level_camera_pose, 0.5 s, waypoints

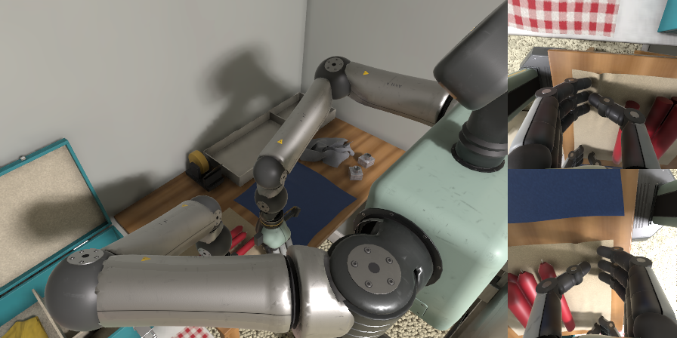R 30 870 567, 2 100 -2, 69 -3 -72, 10, tips 0 -12 142, 23 16 145, 0 16 145, -23 16 145. L -95 869 446, 2 100 -2, -70 3 72, 0, tips 0 4 138, 23 -10 143, 0 -11 144, -23 -9 143. Base. Camera 886, -2 69 72, 100 3 0
R507717392502600498569497428010t500500500i500500500m500500500r500500500 L476717361502600498430503572000t500500500i500500500m500500500r500500500 B500500500

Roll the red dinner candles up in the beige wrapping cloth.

R507717392503600498569497428021t500489504i500502502m500501501r500503502 L476717362503600497430504572022t500519507i500492503m500493502r500492503 B501500500
